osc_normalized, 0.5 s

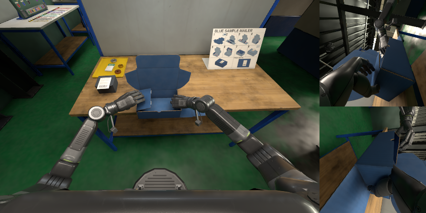R 529 -107 870, 71 0 -71, -1 100 -1, 0, tips 15 36 125, 22 48 124, 5 49 122, -12 49 121, -27 50 109. L 490 121 937, 71 -41 -57, -2 80 -60, 43, tips 15 -19 124, 21 -78 125, 4 -76 126, -12 -76 122, -27 -78 109. Base. Head 0 52. Camera 69 2 1428, 61 0 -79, 0 -100 0

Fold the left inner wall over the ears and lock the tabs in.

[0.001, -0.002, -0.001, 0.000, 0.000, 0.000, 1.00, 0.000, 0.000, 0.000, 0.000, 0.000, 0.000, 0.000, 0.000, 0.000, 0.000, 0.000, 0.000, 0.000, 0.000, 0.000, 0.180, 0.030, -0.203, 0.097, 0.192, -0.136, 0.14, 0.000, 0.000, 0.000, -0.003, 0.013, 0.002, 0.000, 0.000, 0.000, 0.000, 0.000, 0.000, 0.000, 0.000, 0.000, 0.000, 0.000, 0.000, 0.000, 0.000]
